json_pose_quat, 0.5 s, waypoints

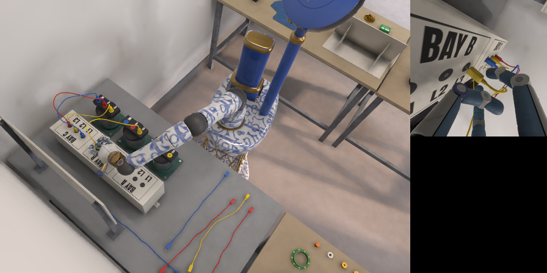R 530 -475 175, -27 -83 -49, -14 -47 87, 33, tips 0 28 102, 20 11 146, -20 12 147. Base. Camera 963 143 1488, -47 -13 -87, -42 91 8
{"arm": {"position": [0.530, -0.475, 0.175], "rotation": [0.500, 0.852, -0.131, -0.081], "gripper": 0.033, "thumb": [0.000, 0.028, 0.102], "index": [0.020, 0.011, 0.146], "middle": [-0.020, 0.012, 0.147]}, "base": [0.000, 0.000, 0.000]}

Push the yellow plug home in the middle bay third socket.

{"arm": {"position": [0.529, -0.476, 0.180], "rotation": [0.438, 0.886, -0.136, -0.070]}}
